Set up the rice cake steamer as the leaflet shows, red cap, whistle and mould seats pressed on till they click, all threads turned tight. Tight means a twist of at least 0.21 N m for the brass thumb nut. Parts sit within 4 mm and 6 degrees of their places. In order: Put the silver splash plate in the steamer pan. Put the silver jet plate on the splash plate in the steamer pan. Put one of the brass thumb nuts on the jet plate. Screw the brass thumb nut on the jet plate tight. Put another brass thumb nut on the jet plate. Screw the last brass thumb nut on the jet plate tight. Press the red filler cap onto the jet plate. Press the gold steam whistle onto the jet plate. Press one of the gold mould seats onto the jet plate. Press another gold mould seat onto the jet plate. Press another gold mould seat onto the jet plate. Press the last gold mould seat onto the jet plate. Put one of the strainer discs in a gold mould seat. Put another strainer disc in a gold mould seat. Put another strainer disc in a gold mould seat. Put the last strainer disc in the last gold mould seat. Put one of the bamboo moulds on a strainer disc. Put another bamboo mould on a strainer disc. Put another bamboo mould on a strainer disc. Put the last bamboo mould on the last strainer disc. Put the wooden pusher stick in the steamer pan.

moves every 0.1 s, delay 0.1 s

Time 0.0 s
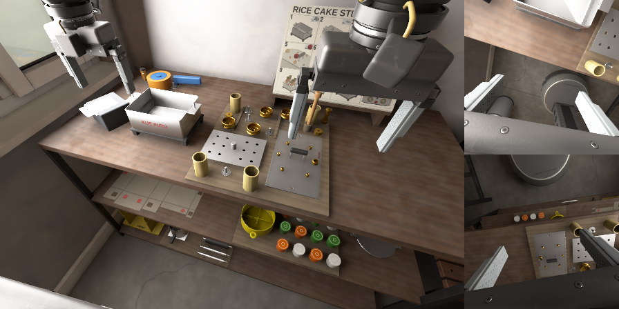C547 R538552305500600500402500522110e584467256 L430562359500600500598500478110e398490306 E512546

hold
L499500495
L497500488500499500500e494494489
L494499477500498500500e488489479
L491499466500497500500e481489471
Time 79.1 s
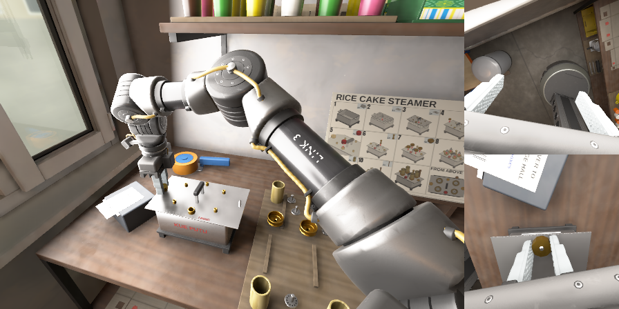C532 R450606371500600500528500596026e505526343 L376568234500600500576500565110e382491171 E466532

R500500500500556500500e500499499
R500500500500555500500e500498499
R500500500500555500500e500500500
R500500500500555500500e500499500
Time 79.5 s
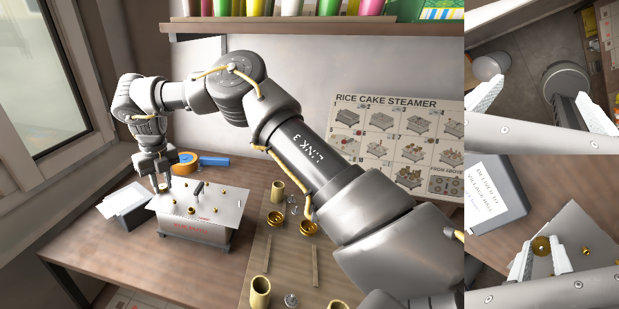C532 R450606371500600500588500548026e505526343 L376568234500600500576500565110e382491171 E466532

R500500500500555500500e500501500
R500500500500554500500e500501500
R500500500500555500500e500501500
R499500500500554500500e501499499
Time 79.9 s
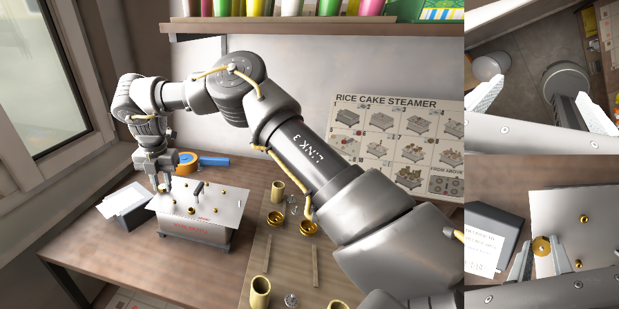C532 R450606371500600500596500473026e505526343 L376568234500600500576500565110e382491171 E466532

R499500500500555500500e500499499
R499500500500554501500e501500501
R499500500500544501500
R499500500500523500500
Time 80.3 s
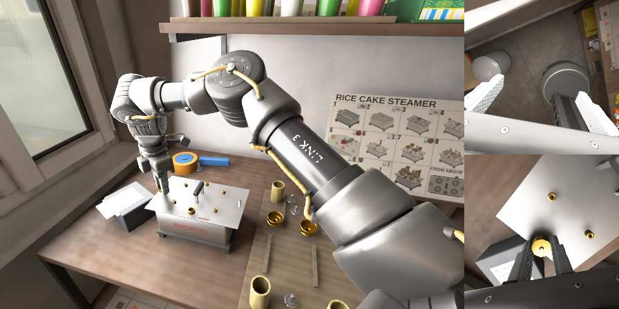C532 R450606371500600500558500418026e504526343 L376568234500600500576500565110e382491171 E466532

hold
hold
hold
R499500500500499501512
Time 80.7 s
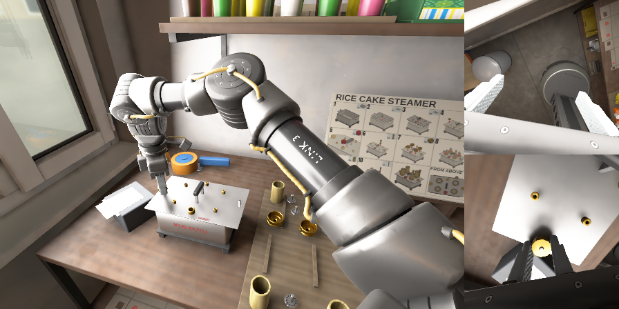C532 R450606371500600500539500408026e504526343 L376568234500600500576500565110e382491171 E466532

hold
hold
hold
hold
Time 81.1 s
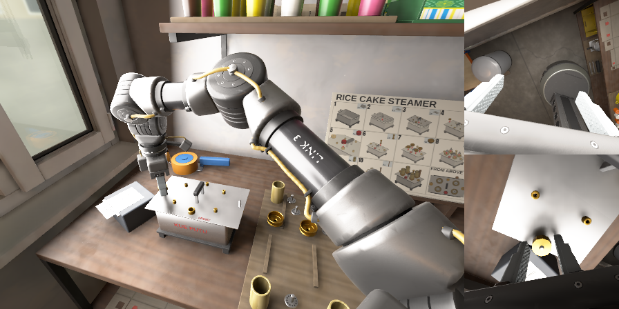C532 R449606371500600500540500408038e505526343 L376568234500600500576500565110e382491171 E466532

R501500500
R501500500500491500500
R501500500500474500500
R500499500500461500500
R500499500500456500500
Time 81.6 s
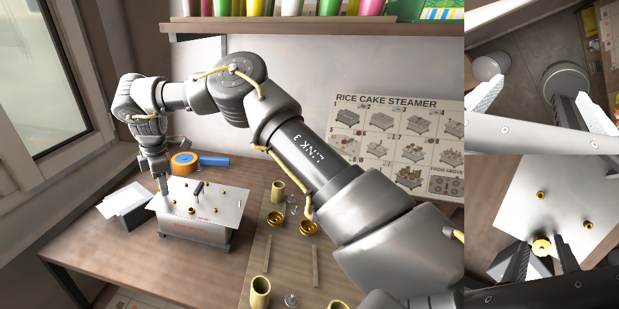C532 R450606371500600500554500416038e505526343 L376568234500600500576500565110e382491171 E466532

R500499500501465500500
R500500500500482500500
hold
hold
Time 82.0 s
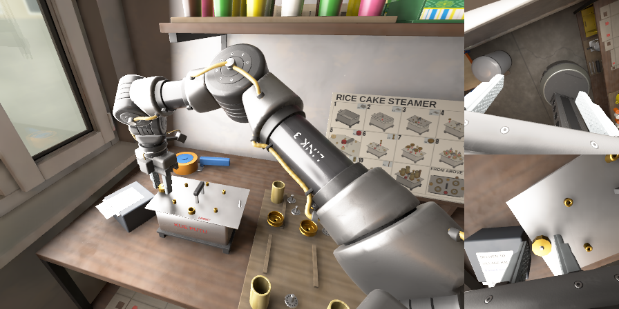C532 R450606371500600500587500450038e505523342 L376568234500600500576500565110e382491171 E466532

R500500500500501500462
hold
hold
hold
